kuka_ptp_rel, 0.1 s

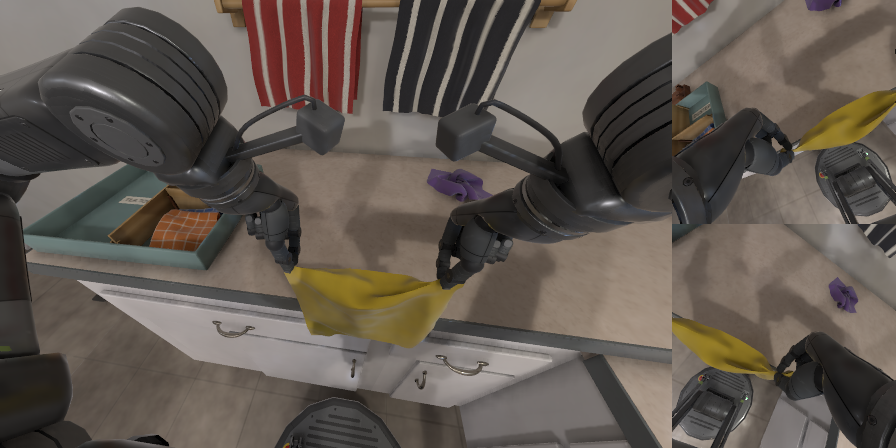R joints 116 46 -73 134 107 -96 96, 271 -110 176, -30 14 -94, 95 -1 -30, 0, tips 18 41 122, 19 56 124, 7 45 63, -10 43 56, -22 42 51. L joints 116 45 -72 134 106 -96 96, 271 105 176, -30 -14 -94, -95 0 30, 0, tips 17 -39 124, 19 -53 124, 7 -45 63, -10 -43 56, -22 -42 51. Torso joints 301. Base. Head 8 42. Camera 91 12 430, 71 10 -69, 14 -99 0

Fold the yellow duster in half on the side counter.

R: PTP_REL {A1 0.16, A2 0.06, A3 -0.55, A4 0.74, A5 -0.36, A6 -0.22, A7 2.76}
L: PTP_REL {A1 -0.39, A2 0.08, A3 -0.25, A4 0.39, A5 -0.53, A6 0.26, A7 0.17}
